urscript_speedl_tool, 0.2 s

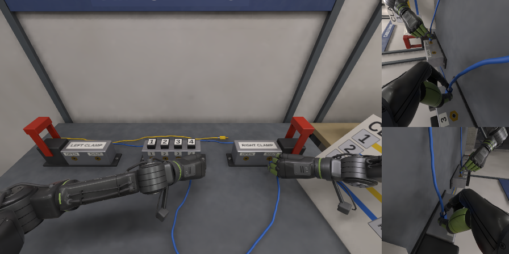R 303 481 394, -8 63 77, -99 1 -11, 2, tips 17 36 124, 16 61 126, 7 45 62, -10 43 56, -22 42 51. L 5 476 388, -3 64 77, -100 0 -4, 4, tips 14 -31 125, 17 -57 126, 7 -45 63, -10 -43 56, -22 -42 51. Base. Head 0 37. Camera 531, 0 61 79, 100 0 0

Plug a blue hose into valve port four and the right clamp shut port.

speedl(in_tool([-0.007, 0.000, 0.010, 0.00, 0.00, 0.00]), a=5) # right
rq_move(255) # right
set_thumb([0.000, 0.000, 0.000]) # right
set_index([0.000, 0.000, 0.000]) # right
set_middle([0.000, 0.000, 0.000]) # right
set_ring([0.000, 0.000, 0.000]) # right
set_little([0.000, 0.000, 0.000]) # right
speedl(in_tool([-0.008, -0.004, 0.011, 0.00, 0.00, 0.00]), a=5) # left
rq_move(254) # left
set_thumb([0.000, 0.000, 0.000]) # left
set_index([0.000, 0.000, 0.000]) # left
set_middle([0.000, 0.000, 0.000]) # left
set_ring([0.000, 0.000, 0.000]) # left
set_little([0.000, 0.000, 0.000]) # left
set_base([0.000, 0.000, 0.00])
set_head([0.00, 0.00])
